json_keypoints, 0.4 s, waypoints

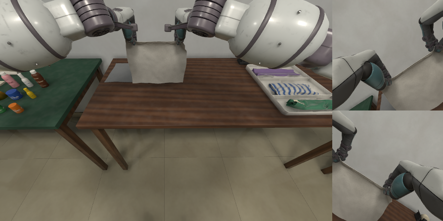R 846 -55 1106, 51 7 -86, 85 10 51, 0, tips 22 49 153, 31 63 155, 6 59 154. L 844 148 1108, 51 -5 -86, -85 9 -51, 0, tips 21 -46 153, 26 -61 154, 6 -58 153. Base. Head 0 49. Camera 233 1 1321, 66 0 -75, 0 -100 0
{"right": {"points": [785.2, -63.2, 1208.6, 837.8, -55.7, 1100.5, 854.8, -53.7, 1110.8], "thumb": [22.0, 49.2, 153.1], "index": [30.6, 63.5, 155.1], "middle": [6.2, 59.2, 154.2]}, "left": {"points": [782.6, 154.0, 1211.1, 835.4, 148.7, 1103.0, 852.5, 147.0, 1113.2], "thumb": [20.8, -46.0, 152.9], "index": [25.9, -61.0, 154.0], "middle": [5.8, -57.9, 153.2]}, "base": [0.0, 0.0, 0.000], "head": [0.003, 0.849]}

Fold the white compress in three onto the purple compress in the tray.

{"right": {"points": [785.1, -64.1, 1208.6, 837.4, -56.6, 1100.5, 854.8, -54.6, 1111.0], "thumb": [22.5, 59.4, 149.9], "index": [29.5, 54.8, 151.9], "middle": [6.5, 56.4, 152.8]}, "left": {"points": [782.5, 153.5, 1211.3, 835.3, 148.4, 1103.1, 852.3, 146.6, 1113.4], "thumb": [23.5, -69.3, 144.7], "index": [29.1, -44.1, 147.3], "middle": [6.4, -53.0, 150.7]}, "base": [0.0, -67.9, 0.000], "head": [0.004, 0.848]}
